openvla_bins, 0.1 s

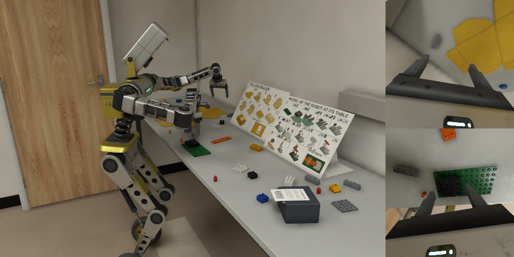R 6 17 1721, 4 95 32, 51 25 -82, 72. L 191 -231 2206, 19 79 58, -89 -11 44, 96. Base. Camera 644, -4 -95 -32

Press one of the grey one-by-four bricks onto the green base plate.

128 128 128 128 128 128 168 140 135 133 131 142 132 223 128 128 128
